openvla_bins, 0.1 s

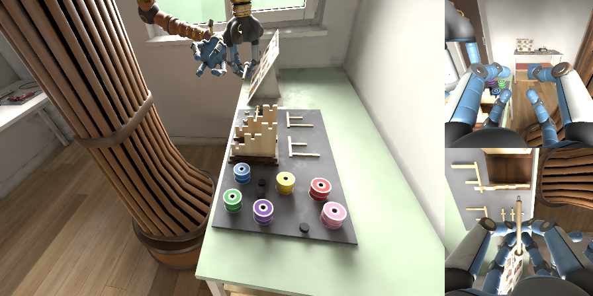R 84 -284 779, 12 74 66, -56 -50 66, 16, tips 0 -18 178, 18 0 178, 1 17 179, -17 -1 179. L -61 -319 805, -18 67 -72, -77 -55 -32, 55, tips 0 38 179, 37 0 179, 0 -37 179, -37 0 179. Base. Camera 602, -11 -74 -66

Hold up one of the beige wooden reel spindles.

128 134 110 128 128 128 1 128 128 128 128 128 128 128 128 128 128 128 128 146 128 120 128 128 129 73 128 128 128 128 128 128 128 128 128 128 128 128 128 128 128
